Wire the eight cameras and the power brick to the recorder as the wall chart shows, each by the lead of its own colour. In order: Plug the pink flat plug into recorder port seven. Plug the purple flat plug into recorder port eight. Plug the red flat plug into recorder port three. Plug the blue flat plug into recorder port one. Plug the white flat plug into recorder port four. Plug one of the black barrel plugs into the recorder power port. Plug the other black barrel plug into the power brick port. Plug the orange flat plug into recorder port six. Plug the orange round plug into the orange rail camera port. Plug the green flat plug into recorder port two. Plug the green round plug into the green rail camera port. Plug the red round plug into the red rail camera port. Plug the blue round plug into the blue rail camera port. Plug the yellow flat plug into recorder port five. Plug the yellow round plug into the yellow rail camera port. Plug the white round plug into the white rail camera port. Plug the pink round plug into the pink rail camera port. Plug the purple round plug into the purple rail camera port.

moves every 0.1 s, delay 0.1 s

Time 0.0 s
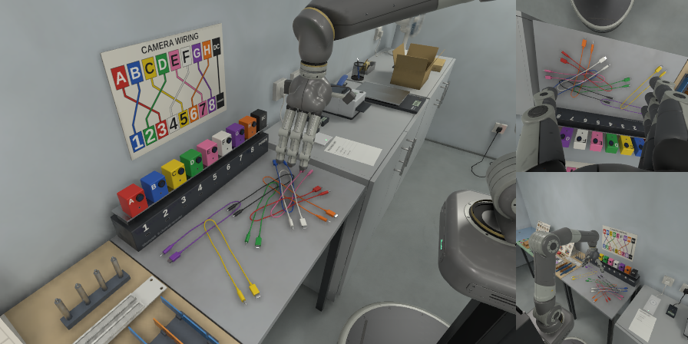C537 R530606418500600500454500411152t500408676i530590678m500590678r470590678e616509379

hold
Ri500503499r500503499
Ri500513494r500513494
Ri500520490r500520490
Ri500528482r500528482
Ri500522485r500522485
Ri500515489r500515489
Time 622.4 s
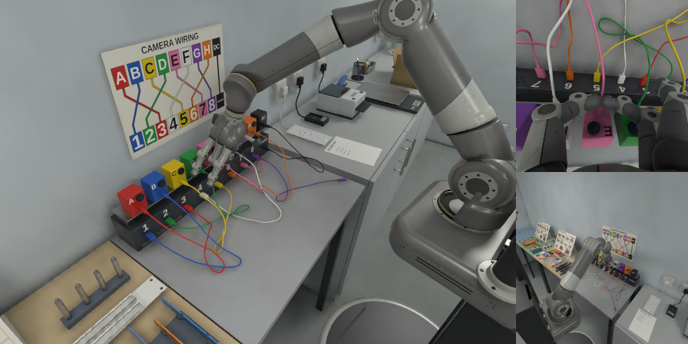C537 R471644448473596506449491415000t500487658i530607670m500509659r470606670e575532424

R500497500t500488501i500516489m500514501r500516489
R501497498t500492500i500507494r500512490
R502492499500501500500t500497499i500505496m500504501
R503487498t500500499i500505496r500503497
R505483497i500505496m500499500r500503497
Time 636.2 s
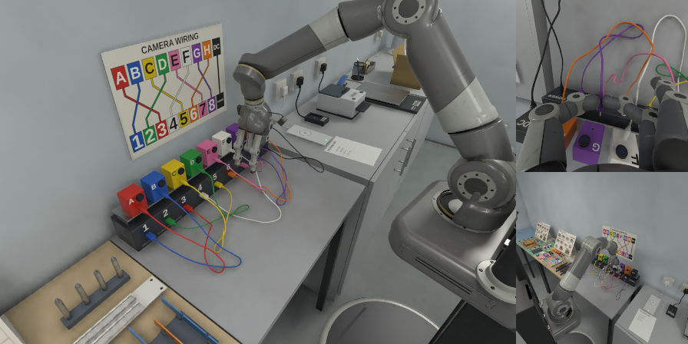C537 R500643469509598517449519416002t500485658i530593677m500510661r470593677e576532426

R492503512
R493503511501499500500i500502499r500501500
R497501507
hold
hold
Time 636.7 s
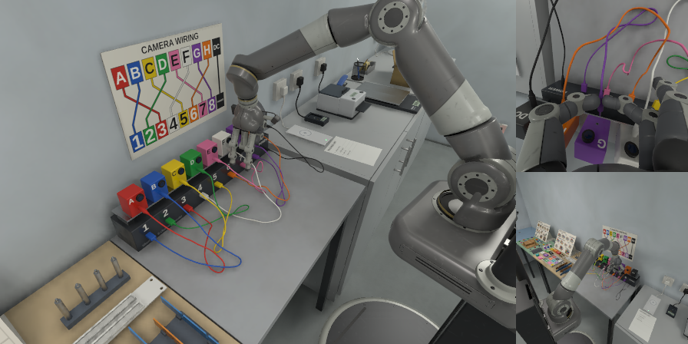C537 R497644475510598518451520415002t500485658i530594677m500510661r470594677e573536428

R500500500
hold
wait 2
R496499504500500499500
R492498507
R492499507500500499500
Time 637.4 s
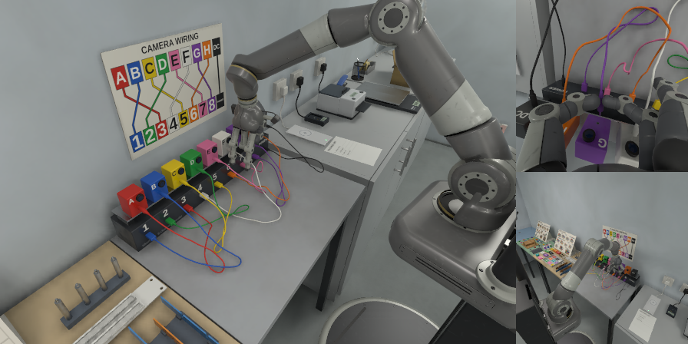C537 R495644476510598518451521415002t500485658i530594676m500510661r470594677e572538428

R495500505
R496500503
R496499502
R496499502
R497500502
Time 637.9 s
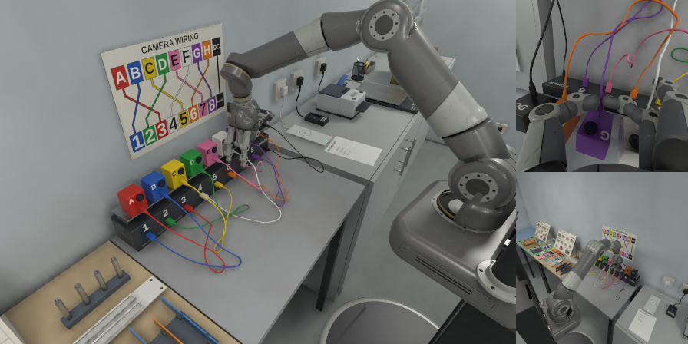C537 R492644478511598518451521415002t500485658i530594676m500510661r470594677e569540429

hold
hold
R499500500t500510494m500484490
Rt500509495m500485491
Rt500510494m500484490
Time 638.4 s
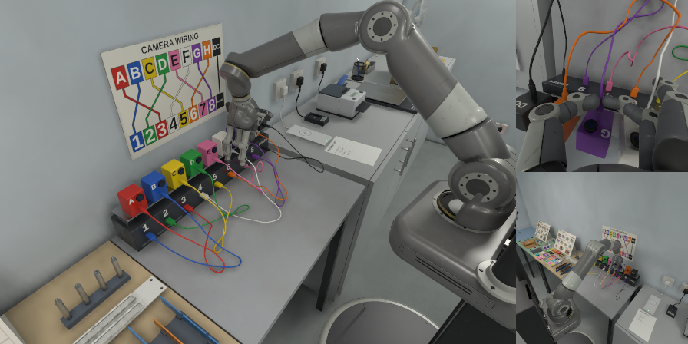C537 R492644478511598518451521415002t500485658i530594676m500510661r470594677e569540429

Rt500512493m500481488
Rt500514491m500477484r500500499
Rt500516490m500475482
R499500501t500518489m500473480
R498500501t500518488m500472479r500501500
R497500502m500471479
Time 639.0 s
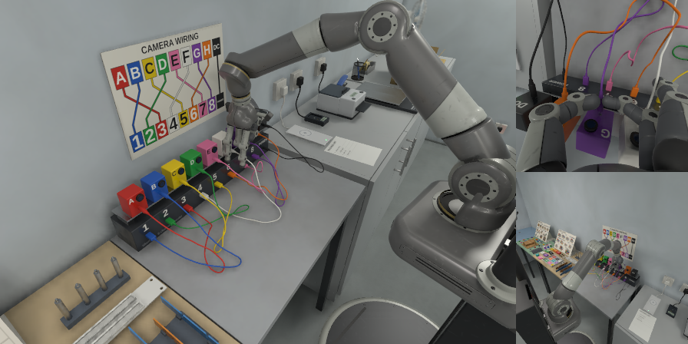C537 R492644478511598518451521415002t500485659i530594676m500510661r470594676e569541429

R496500502t500518488
R496500503
R496500503
R496500503
hold
hold
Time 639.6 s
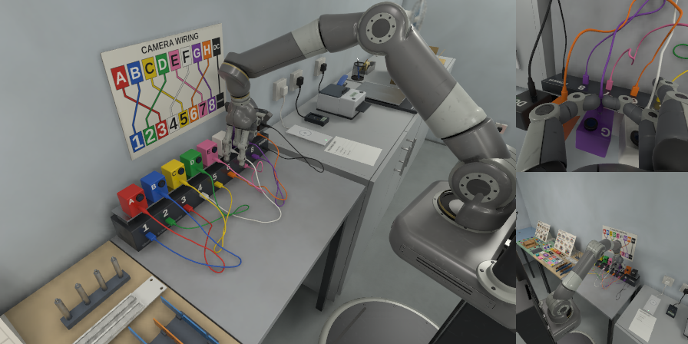C537 R491644479510598518452521415002t500485659i530594676m500510662r470595676e568541430

R498499501
R499499500
Rt500513491i500508496m500479485r500506497
Rt500503497i500517491m500495494r500520488
Rt500495499i500527482m500507498r500519489
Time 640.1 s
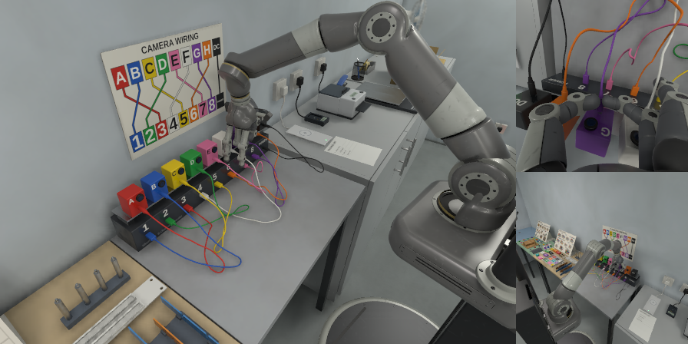C537 R491644479510598519452521415002t500485659i530601673m500510661r470600674e569541429

Rt500494499i500523484m500509498r500519488
Rt500493500m500510500r500518486
Rt500496501m500506501r500517486
Rt500499500m500501500
R500500500499501501500i500501499m500499500r500508492
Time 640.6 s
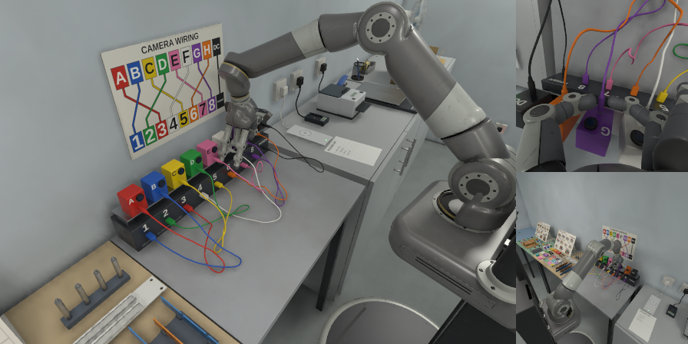C537 R491644479510598518451521415018t500479658i530624658m500520660r470628654e568541429

R502500499497501507500r500504496
R503500498496501513500r500502498
R505498497495501517500r500502498
R504498495495500518500r500502498
R503498495494500518500r500503497
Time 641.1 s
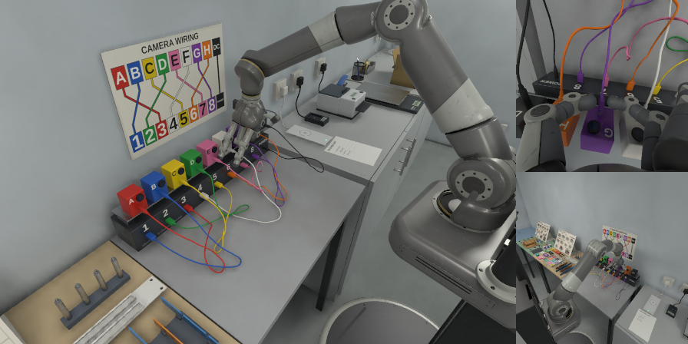C537 R492644477488599512447504415016t500479658i530624657m500519660r470629653e582534432

R504500497494500517500r500497503
R505503499497500511500r500496504
R505505498r500496504
R503504497499500500500
hold
